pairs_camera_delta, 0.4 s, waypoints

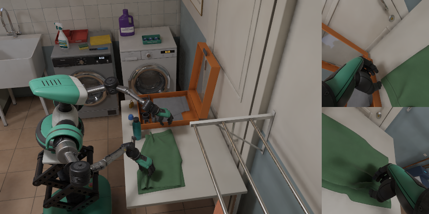R -90 378 1729, -6 79 62, 99 11 -4, 31, tips 15 24 124, 21 70 126, 4 70 125, -12 71 122, -28 72 109. L 34 109 1918, 6 66 75, -97 21 -11, 27, tips 15 -26 124, 21 -68 125, 4 -68 125, -12 -68 121, -28 -70 109. Base. Camera 1418, -1 -79 -62

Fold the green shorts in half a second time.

R: position x=+2 y=+3 z=-3 rotation rx=+0.0 ry=-1.0 rz=-0.8 grip=+29 thumb thumb_x=+0 thumb_y=-16 thumb_z=+0 index index_x=+0 index_y=+16 index_z=+0 middle middle_x=+0 middle_y=+16 middle_z=+0 ring ring_x=+0 ring_y=+15 ring_z=+0 little little_x=+0 little_y=+18 little_z=+0 | L: position x=+0 y=+0 z=+0 grip=+1 thumb thumb_x=+0 thumb_y=+0 thumb_z=+0 index index_x=+0 index_y=-1 index_z=+0 middle middle_x=+0 middle_y=-1 middle_z=+0 ring ring_x=+0 ring_y=+0 ring_z=+0 little little_x=+0 little_y=+0 little_z=+0 | base forward=+1 left=+0 turn_left=+0.0
